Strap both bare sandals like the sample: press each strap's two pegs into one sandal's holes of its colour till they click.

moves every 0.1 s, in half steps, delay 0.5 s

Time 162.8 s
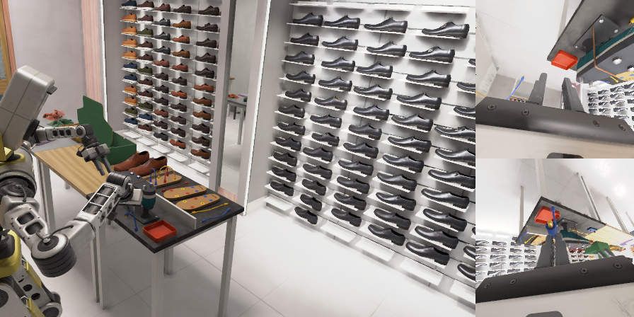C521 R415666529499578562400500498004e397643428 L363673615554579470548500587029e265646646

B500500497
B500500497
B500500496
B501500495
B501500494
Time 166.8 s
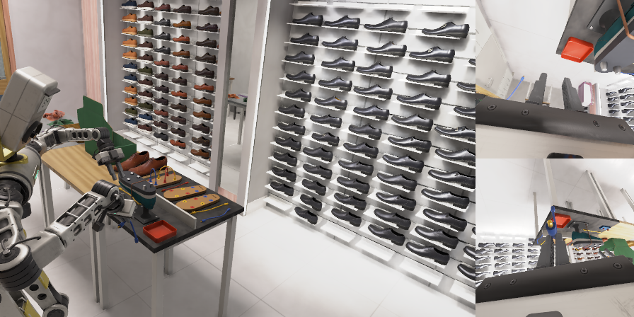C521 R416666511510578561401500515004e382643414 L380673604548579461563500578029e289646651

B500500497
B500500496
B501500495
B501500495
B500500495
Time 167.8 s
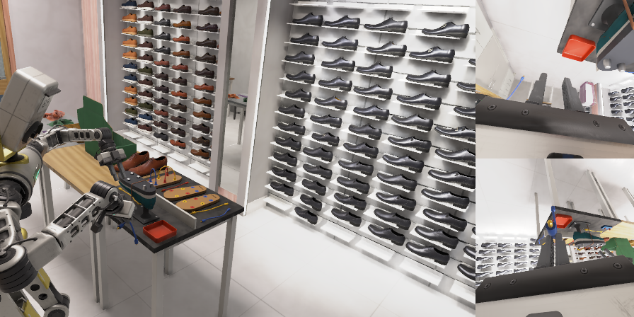C521 R417666509511578561401500517004e380643413 L383673602547579460564500577029e292646652

B501500492
B501500492
B501500491
B500500491
B501500491
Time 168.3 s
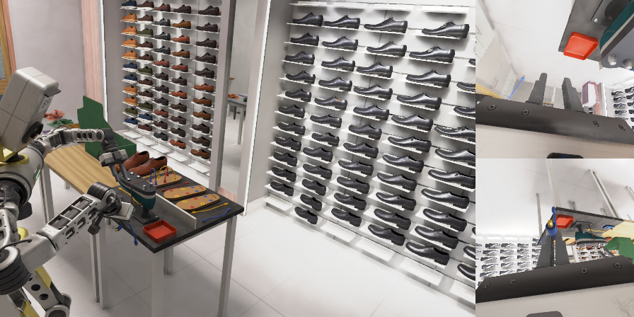C521 R417666506513578561402500520004e377643411 L385673600546579459566500575029e296646652

B501500491
B501500491
B501500491
B501500491
B501500491
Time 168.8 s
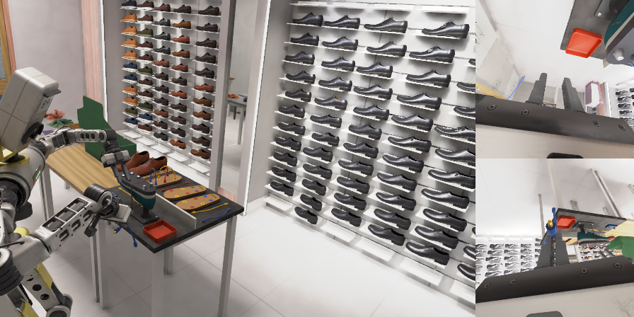C521 R416666502515578560403500523004e374643409 L388673598545579458569500573029e301646653

B500500492
B500500492
B501500492
B501500493
B501500493
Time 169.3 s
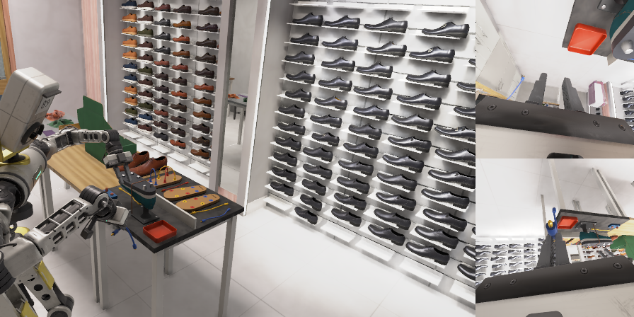C521 R416666499517578560404500526004e371643407 L391673595543579456571500570029e306646653

B500500494
B500500494
B501500495
B501500495
B500500496
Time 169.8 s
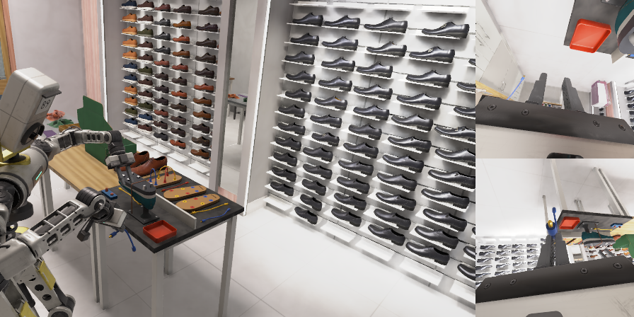C521 R416666496518578559404500529004e368643405 L394673593542579455573500568029e310646653

B500500497
B500500498
B500500498
hold
hold
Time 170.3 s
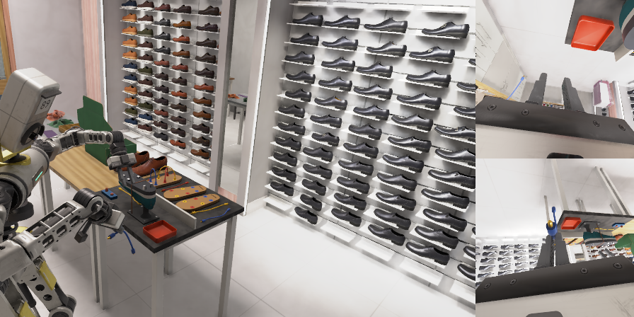C521 R416666494519579559405500531004e366643404 L395673591541579454574500567029e312646653

hold
B501500499
B501500498
B500500497
B500500497
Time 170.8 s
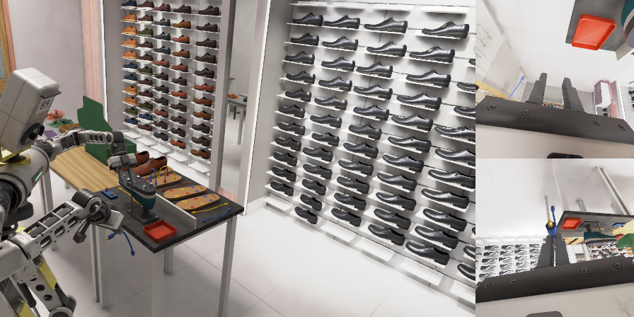C521 R415666493520578559405500531004e365643404 L395673591541579454575500566029e313646653

B500500496
B500500495
B500500495
B501500495
B501500494
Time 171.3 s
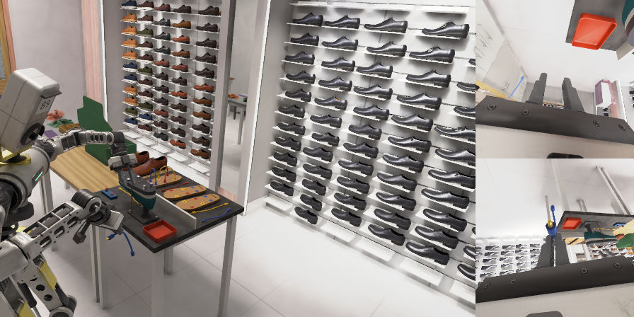C521 R415666492520578559405500532004e364643403 L396673590540579454575500566029e314646653

B501500493
B501500493
B501500492
B500500492
B500500492
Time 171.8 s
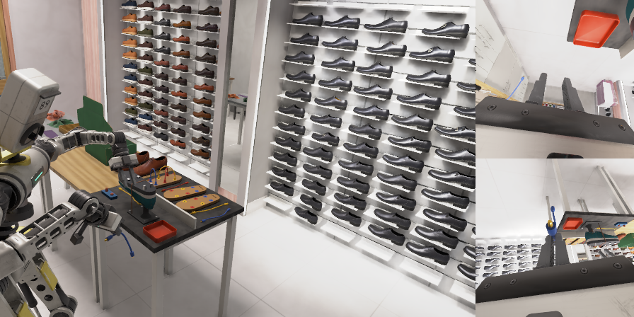C521 R415666490521578558406500534004e362643402 L398673589540579453577500564029e317646653

B501500492
B501500491
B501500491
B501500491
B501500491
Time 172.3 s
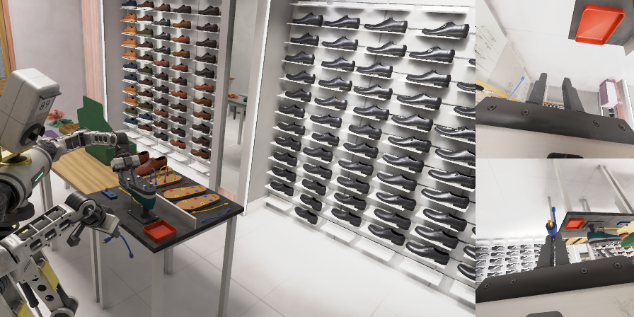C521 R414666487523578558407500536004e359643401 L400673586538579452578500562029e321646653

B501500490
B501500491
B501500491
B500500491
B500500491
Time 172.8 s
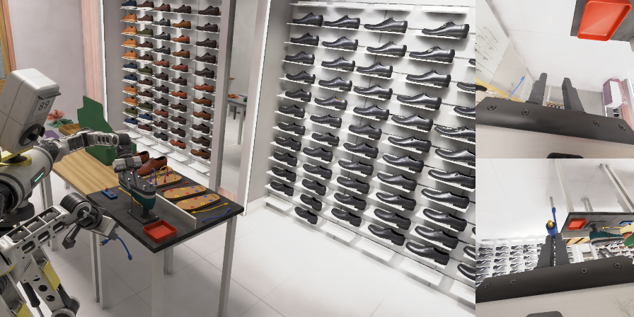C521 R414666484525578557408500539004e356643399 L402673583537579450580500559029e326646652

B501500492
B501500493
B501500493
B501500493
B501500493
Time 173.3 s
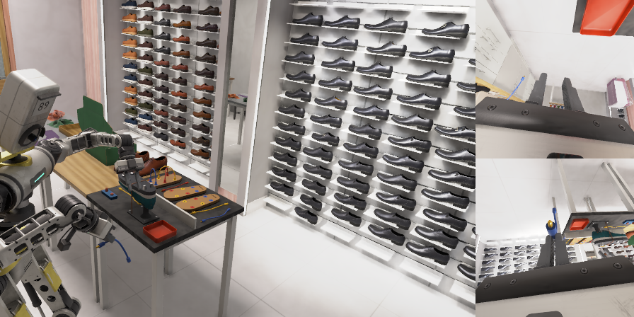C521 R413666480527578556410500543004e352643398 L405673580535579449582500557029e331646652

B500500494
B500500495
B500500495
B501500496
B501500496
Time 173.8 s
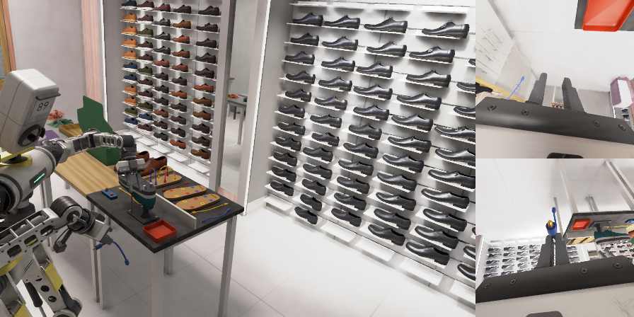C521 R412666478528578555411500545004e349643397 L407673577533579448584500554029e335646651

hold
B500500498
hold
hold
B500500499
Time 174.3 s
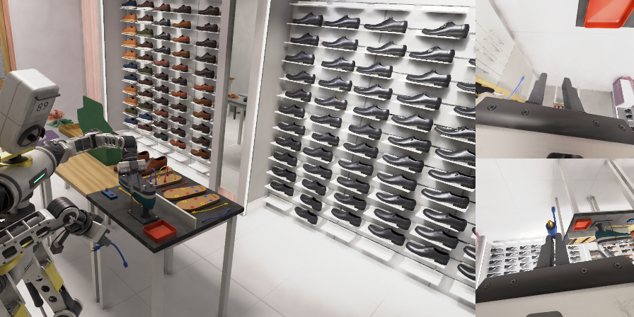C521 R411666476529578555411500547004e347643396 L408673576533579448585500553029e337646650

hold
B500500498
hold
B500500497
B500500496
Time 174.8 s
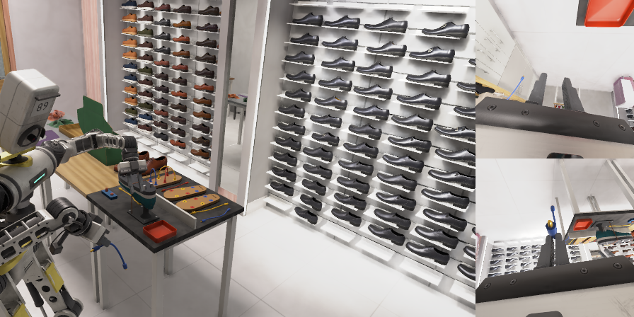C521 R411666476529578555412500547004e347643396 L408673575532579448585500553029e338646650

B500500495
B501500495
B501500495
B501500494
B500500494
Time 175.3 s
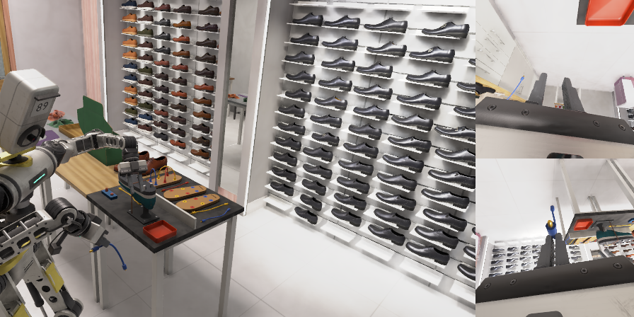C521 R411666475530578554412500548004e345643396 L409673574532579447585500552029e339646650

B500500493
B501500492
B501500492
B501500492
B501500492
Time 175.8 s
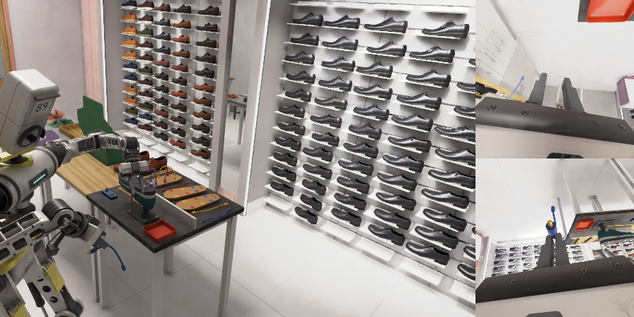C521 R410666473531578554413500550004e343643395 L410673572531579447587500550029e342646649

B501500491
B501500491
B500500491
B500500491
B501500491
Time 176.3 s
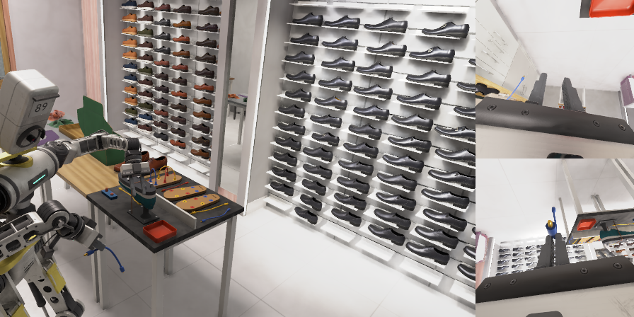C521 R409666470533578553415500552004e340643394 L412673569529579446588500548029e346646648

B501500491
B501500491
B501500491
B501500491
B501499492
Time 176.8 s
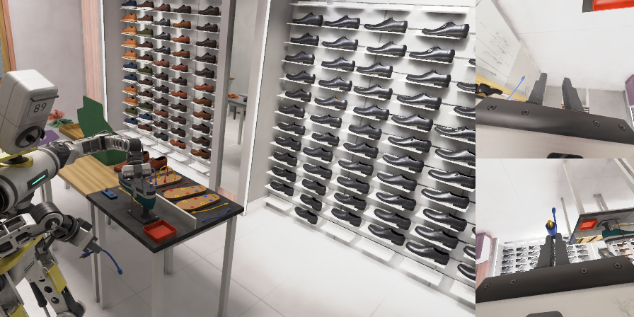C521 R407666466534578552416500555004e336643393 L414673566527579445590500545029e351646647

B501499492
B500500493
B500501493
B501500494
B501500494
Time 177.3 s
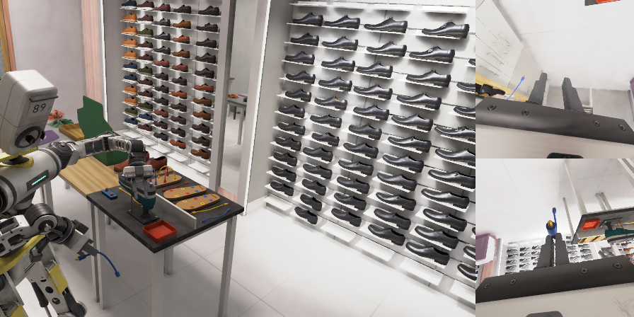C521 R406666463536578550418500558004e332643392 L416673562526579444591500542029e355646646

B500500494
B500500495
B501500496
B501500497
B500500497
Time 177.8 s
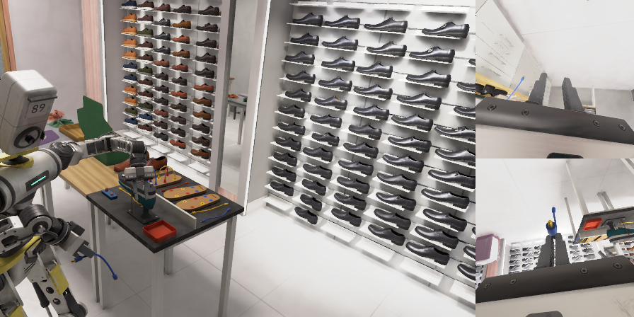C521 R405666461537578550420500560004e329643392 L417673560524579443592500539029e359646645

B500500498
B500500498
hold
hold
B500500498
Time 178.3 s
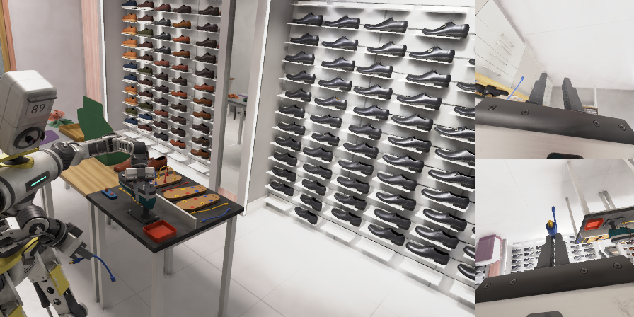C521 R404666459538579549421500561004e327643391 L418673558523579443593500538029e361646644

B500500495
B501500492
B501500490
B501500488
B501500486
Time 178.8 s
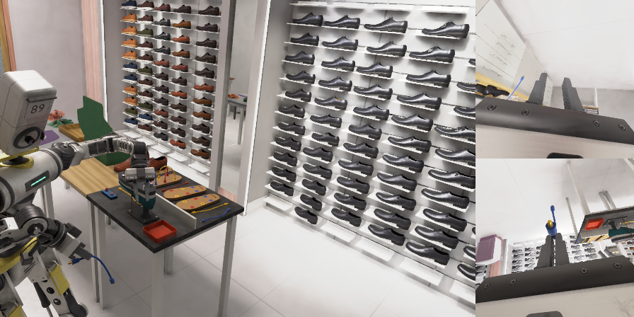C521 R404666459538578549421500561004e327643391 L418673557523579443593500537029e361646644

B502500484
B502500482
B502500480
B502500478
B502500477
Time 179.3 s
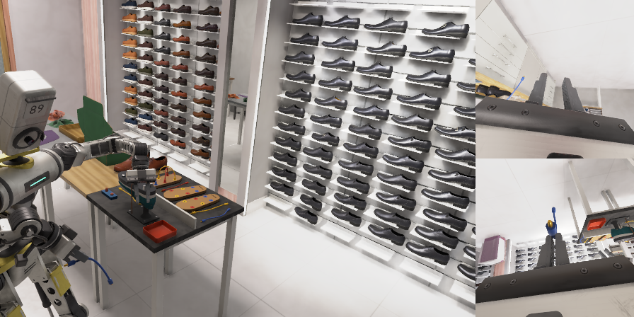C521 R402666455540578547423500564004e322643391 L420673553521579442594500534029e366646641

B502500475
B502500474
B502500473
B503500472
B503500472
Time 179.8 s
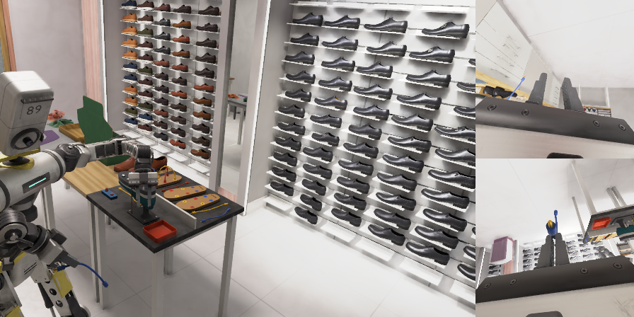C521 R398666448544578544428500570004e313643390 L423673545516579441596500527029e376646637

B503500471
B502500471
B502500471
B503500472
B503500472
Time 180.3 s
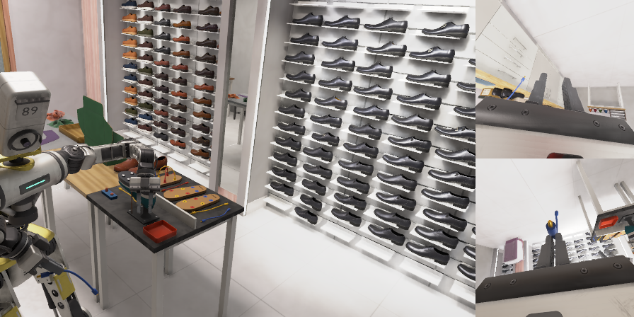C521 R391666440548578540436500577004e301643391 L426673533510579439599500517029e389646629

B503500472
B502500473
B502499474
B502499476
B502500477
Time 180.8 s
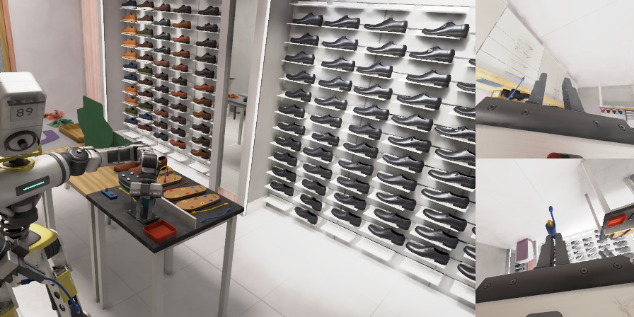C521 R383666432552578534444500583004e289643392 L428673521504579439600500506029e401646620

B502501479
B502500480
B502500482
B501500484
B501500487
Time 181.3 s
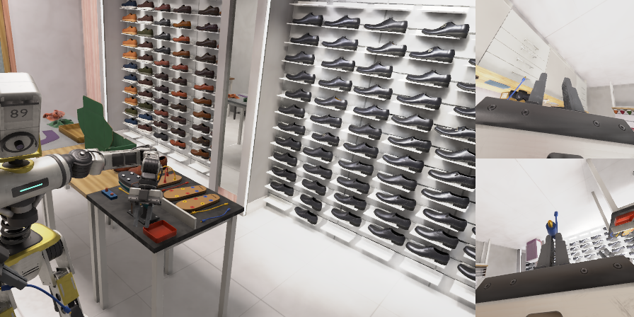C521 R375666425555578529453500588004e278643395 L428673509498579439600500497029e411646611

B501500489
B501500491
B501500493
B501500495
hold
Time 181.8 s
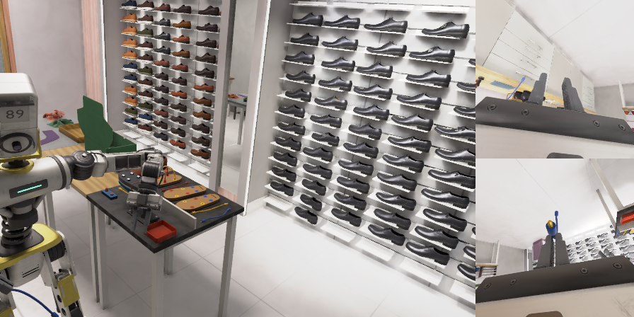C521 R370666421556578526458500591004e270643397 L428673502494579439600500490029e418646605

B502500501
B505500504
B510500507
B516500510
B521500514
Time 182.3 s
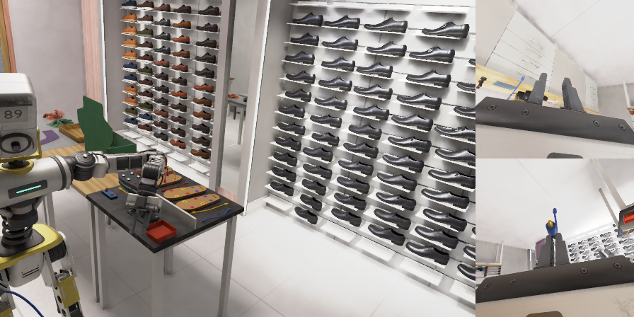C521 R368666420557578524460500592004e268643398 L428673499493579439599500488029e420646602

B525500517
B529501519
B533501521
R502500501 L502502501 B538501524
B542501528
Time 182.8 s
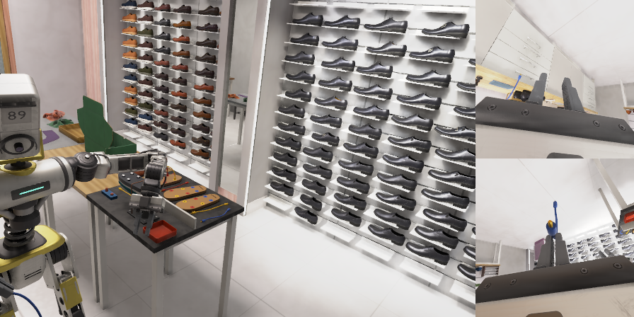C521 R376666418556578526458500591004e277643393 L433673499494579439600500491029e422646601

B546501530
B549501532
B553502535
B556502537
L502500501 B560502539
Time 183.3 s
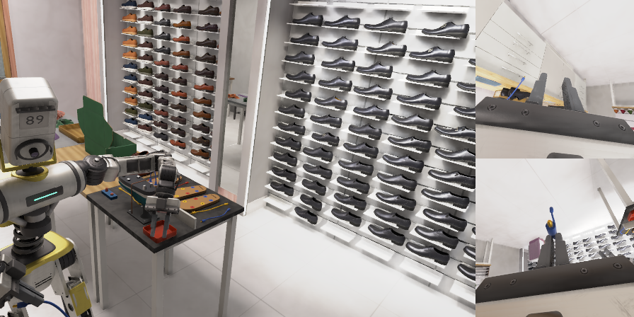C521 R400666413554578531450500587004e303643379 L450673499500579438600500500029e430646600

R502500501 B563502541
B565503543
B567503544
B569503545
B572503547
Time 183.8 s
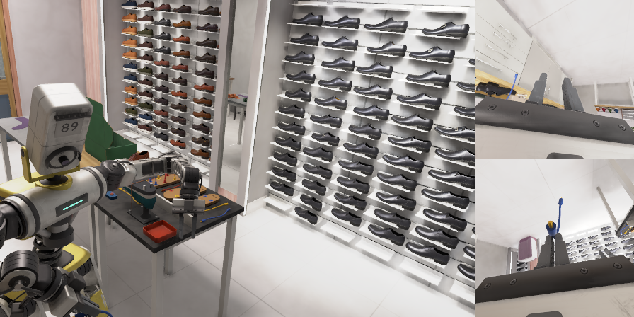C521 R437666409549579537439500579004e345643363 L476673500508579439599500513029e443646598

B573503548
R502500501 B574503549
L499500502 B575503549
B577504550
B577504550
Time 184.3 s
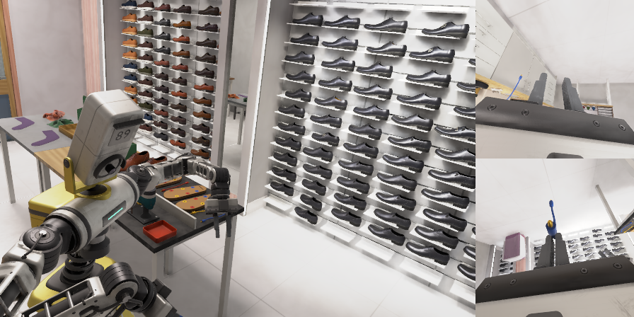C521 R485666411542578545427500568004e402643351 L508673508518579441596500529029e459646599

B577504551
B577503551
B577503550
B576503549
B575504549
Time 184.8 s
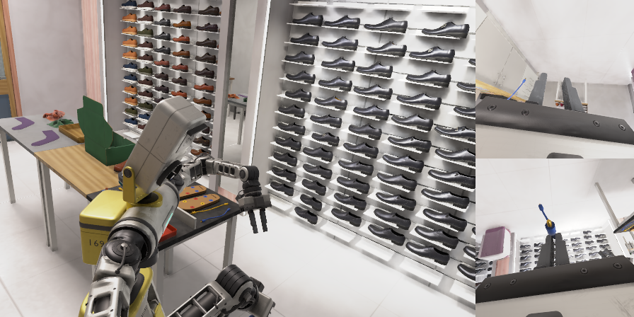C521 R537666422533579552416500554004e466643348 L541673522528579445589500546029e476646602

B573504548
B572503547
B570503546
B568503545
B566503543
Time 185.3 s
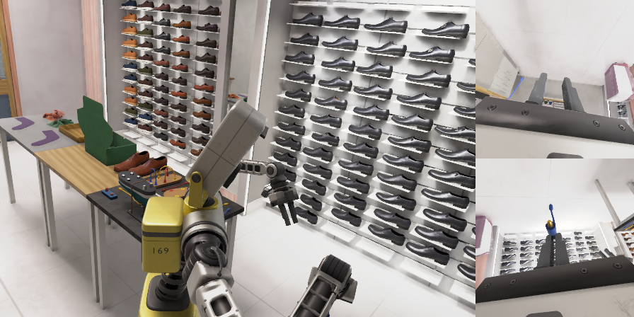C521 R586666443523579557407500537004e530643357 L572673542538579451579500561029e493646609

B563502542
B560502540
B557502538
B555502535
L500500500 B551501533
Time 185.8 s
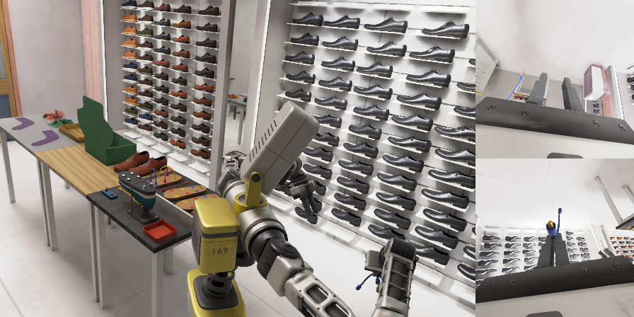C521 R626666470513579560402500521004e586643376 L596673565545579458567500574029e507646618

B547501531
B543501528
B539501525
L500500500 B535501523
R499500497 B531501520
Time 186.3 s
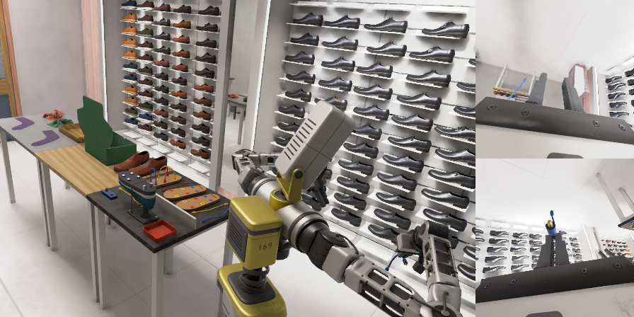C521 R656666497505579562400500507004e629643398 L612673586551579465557500582029e517646626

B526500517
L501500498 B521500514
B517500512
B513500508
B508500505
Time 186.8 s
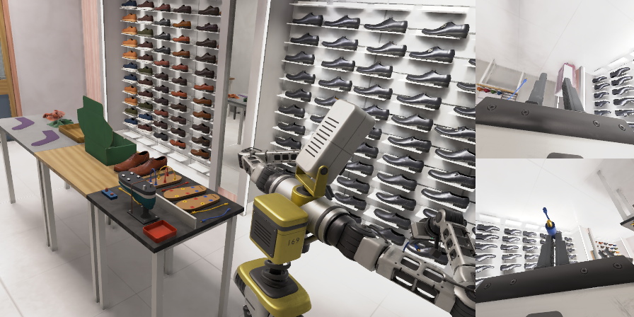C521 R673666516499579562400500498004e655643415 L622673602554579470549500587029e523646633

hold
B502500502
B505500504
B510500508
B514500512
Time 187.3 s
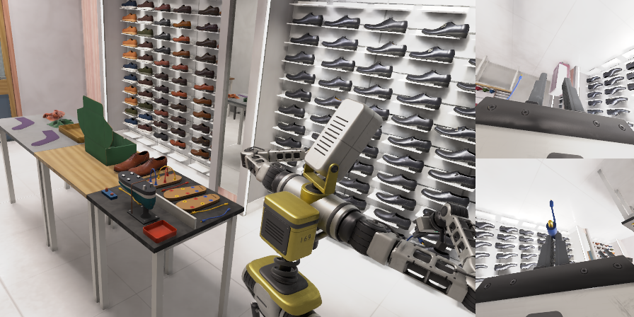C521 R680666525497579562400500494004e666643423 L626673608555579472545500589029e526646636

B518500515
B522500518
B526501521
L499500502 B529501524
B533501527
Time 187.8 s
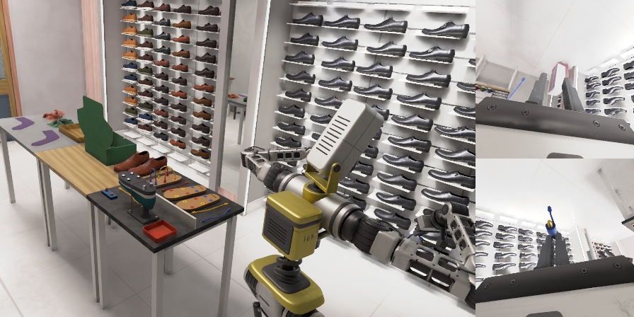C521 R682666529495578562400500492004e671643427 L626673611555579473543500590029e526646637

B536501530
B540501533
B543501536
R499500502 B547502539
B550502542
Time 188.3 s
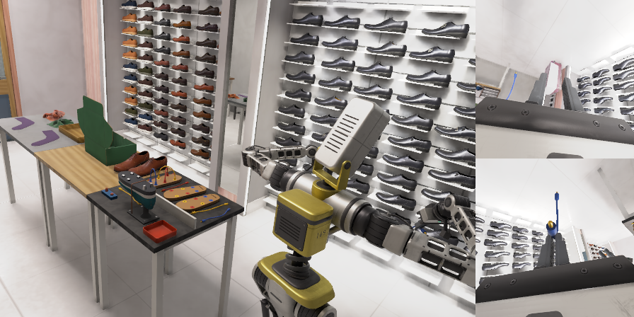C521 R692666547490578561401500484004e689643444 L629672624558579478536500593029e527646641

B553502544
B555502546
B558503548
B561503551
L499502502 B564503553
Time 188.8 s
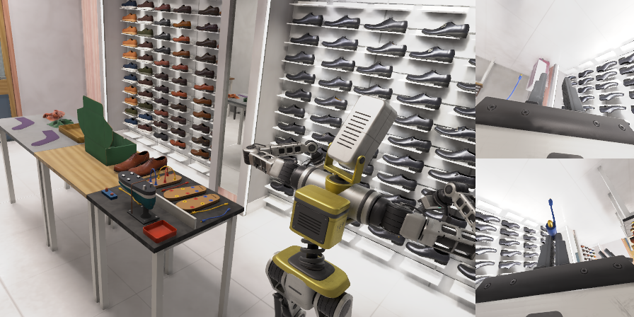C521 R705666578482578559404500471004e716643476 L632672646560579486523500597029e529646649

B566503555
B568504556
R499500502 B569504558
B571504559
B573504561
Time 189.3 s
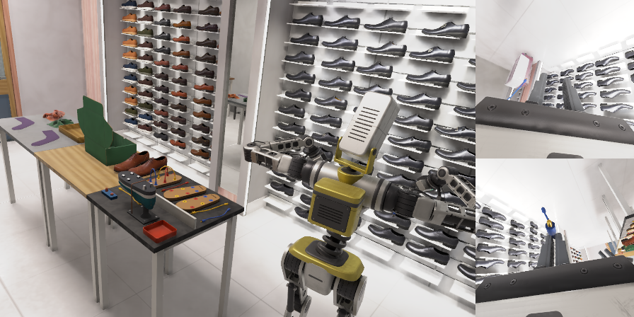C521 R715666621472579555411500454004e745643523 L631673674562579497505500600029e529646659

B574504562
B575504563
B576504563
B577505564
B577505564
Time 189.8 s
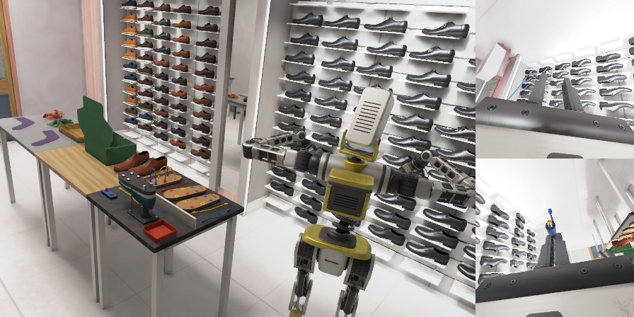C521 R717666674460578548423500436004e767643584 L624673708561579510483500599029e528646670

B577505564
B578504565
B578504565
B577504564
B576505563
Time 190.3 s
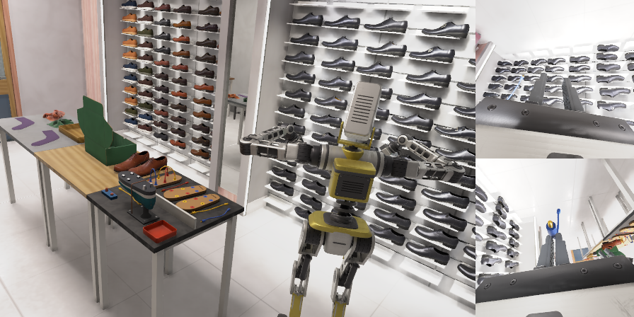C521 R706666730450579537441500420004e776643655 L607673742557579524460500592029e523646683

B576505563
B575504563
B574504562
B572504560
B571504559
